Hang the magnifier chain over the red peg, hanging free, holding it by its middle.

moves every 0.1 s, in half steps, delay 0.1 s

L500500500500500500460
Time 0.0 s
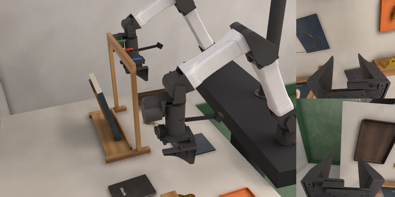C530 R484672605499600501524501403075 L519671460500600500522501402075

L503500516500498500460
L506502540500496500460
L513504567499492498469
L515502592498488501500
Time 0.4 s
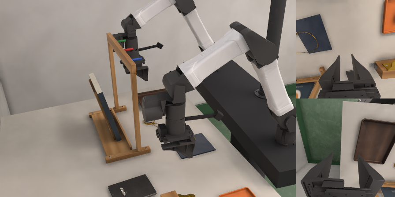C530 R484672605499600501524501403075 L521672466501600501525500403035

L514504603496484501500
L512510605496480501500
L513522593498478501500
L513534575498478501500
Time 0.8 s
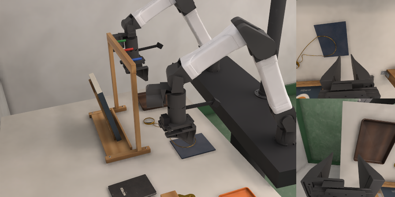C530 R484672605499600501524501403075 L523675486502600500537499407023

L513536553496480499500
L507534529496482499500
L504530513497488499500
hold
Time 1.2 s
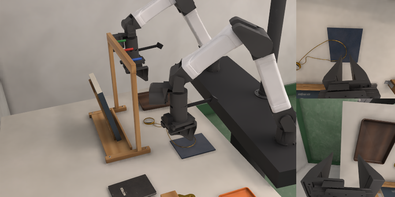C530 R484672605499600501524501403075 L524680493501600499547499412023

hold
hold
L510522499497498497500
L514534498496496495500
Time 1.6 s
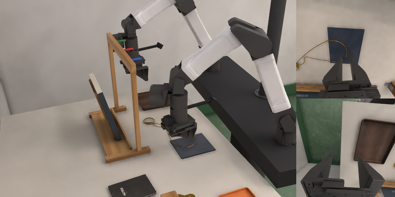C530 R484672605499600501524501403075 L524682493501600499548498412023

L514540498
L508536499
L506530498
L504524499
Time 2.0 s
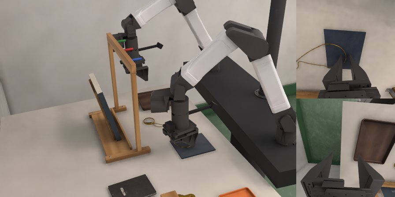C530 R484672605499600501524501403075 L526688493502600498549497413023

L504518499
hold
hold
L504516499497500497478
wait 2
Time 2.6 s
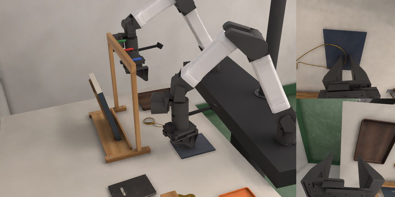C530 R484672605499600501524501403075 L526688493502600498549497413000

L505516496
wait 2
L505502496496498501500
L504486499494494508500
L497468505493492517500
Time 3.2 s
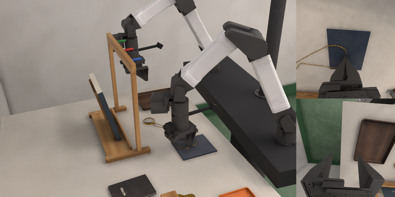C530 R484672605499600501524501403075 L526687493501600497550497414000

L488448516493492525500
L475434527494490533500
L471430534494488535500
L467430540497488537500
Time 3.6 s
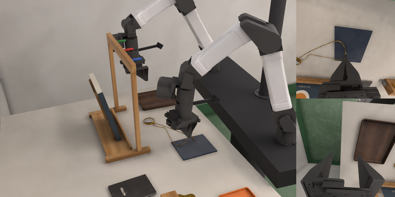C530 R484672605499600501524501403075 L522676498483598492556503417000

L464430545499490536500
L461426548503490535500
L456420552505490536500
L447412557508488539500
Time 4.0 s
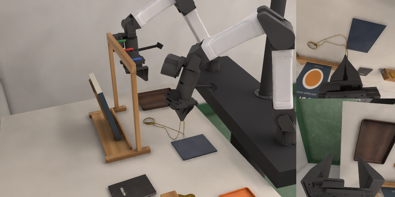C530 R484672605499600501524501403075 L516664506463593491559516421000

L442408561510488539500
L440408563512488538500
L443410564514486538500
L447408563515486535500
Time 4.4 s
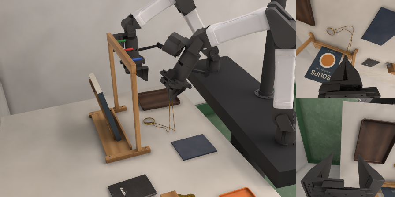C530 R484672605499600501524501403075 L506650518444583493560534428000

L447406559517484534500
L450408554519484534500
L453416549520484531500
L457420543522482529500
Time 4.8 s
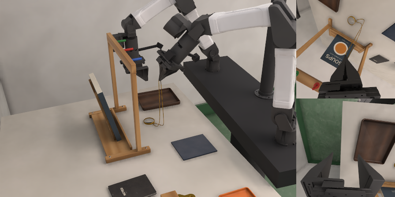C530 R484672605499600501524501403075 L498634528429571496558554439000

L460420538521480527500
L462424533521480525500
L464428526522480524500
L470432518524480524500
